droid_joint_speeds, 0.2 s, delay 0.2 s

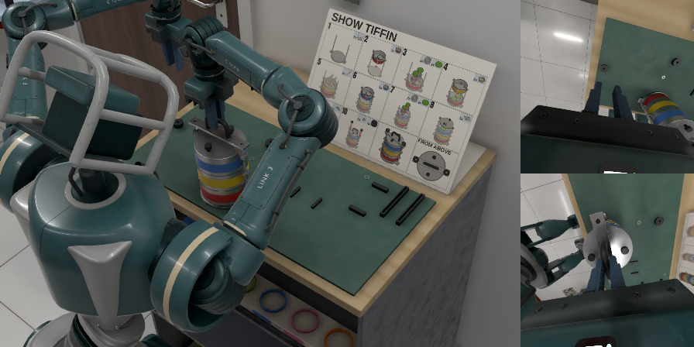R joints 119 3 -92 82 -61 93 -10, 391 68 214, 1 -1 -100, 100 0 1, 11. L joints 131 43 -125 80 -62 91 27, 512 308 199, 1 0 -100, -1 -100 0, 21. Torso joints 360. Base. Camera -457 -809 1177, 55 49 -68, 63 -77 -6

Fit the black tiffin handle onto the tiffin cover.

[-0.03, 0.01, -0.02, 0.04, -0.03, -0.04, 0.02, 1.00, 0.00, 0.00, 0.00, 0.00, 0.00, 0.00, 0.00, 0.81, 0.000, 0.000, 0.000, 0.00]
